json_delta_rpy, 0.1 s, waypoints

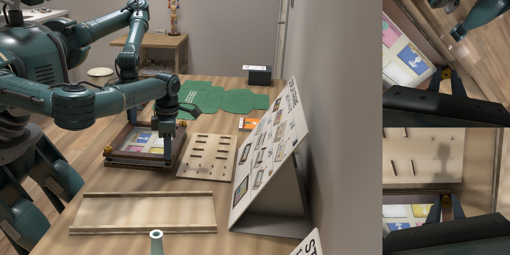R 482 -61 59, -1 0 -100, 21 -98 0, 24. L 298 173 60, 0 0 -100, -62 78 0, 23. Base. Camera 723 -1060 588, -16 90 -40, 99 17 0

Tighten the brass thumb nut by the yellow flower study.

{"right": {"position": {"x": 0.0, "y": 0.1, "z": 0.4}, "rotation": {"roll": -0.3, "pitch": 0.0, "yaw": -7.8}, "grip": 0.11}, "left": {"position": {"x": -0.2, "y": -0.2, "z": 0.6}, "rotation": {"roll": 0.0, "pitch": 0.0, "yaw": -7.5}, "grip": 0.11}, "base": {"forward": 0.1, "left": 0.0, "turn_left": 0.0}}
